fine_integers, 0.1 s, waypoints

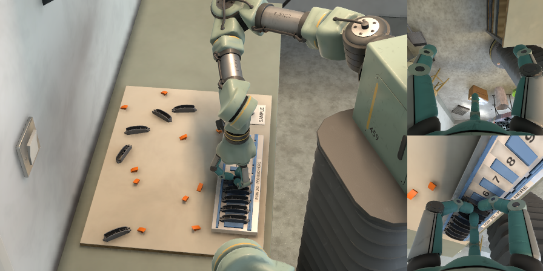R 322 -256 861, 1 3 -100, -92 39 1, 12, tips 0 -12 131, 15 6 133, -13 5 133. L 522 292 1106, 0 0 -100, 0 -100 0, 142, tips 0 82 147, 71 -41 147, -71 -41 147. Base. Camera 722 750 2113, -21 -67 -71, -95 31 -1
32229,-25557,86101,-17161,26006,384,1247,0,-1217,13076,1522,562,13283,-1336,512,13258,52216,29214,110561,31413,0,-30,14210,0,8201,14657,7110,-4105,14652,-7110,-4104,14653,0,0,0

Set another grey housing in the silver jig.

32242,-25619,86140,-17099,25911,577,2455,0,-2045,13286,1820,1067,13283,-1811,1056,13253,52209,29260,110550,31406,-3,-29,14210,0,8202,14656,7110,-4105,14652,-7110,-4105,14652,51,14,7
